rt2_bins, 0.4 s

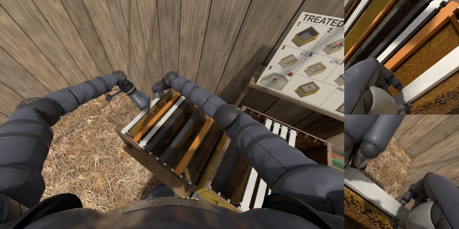R 670 79 236, 11 -8 -99, 57 82 0, 8, tips 15 31 124, 16 64 125, 7 44 67, -10 40 60, -21 40 53. L 555 161 235, 11 -7 -99, 57 82 0, 8, tips 15 -31 124, 15 -64 125, 7 -44 65, -10 -41 57, -21 -41 52. Base. Head 0 54. Camera 124 0 806, 58 0 -81, 0 -100 0

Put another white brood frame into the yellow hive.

0 128 128 150 128 128 128 255 128 128 128 128 128 128 128 128 125 128 129 127 128 129 126 128 128 151 128 128 128 255 128 128 128 128 128 128 128 127 127 128 128 128 128 128 128 128 128 128 128 128
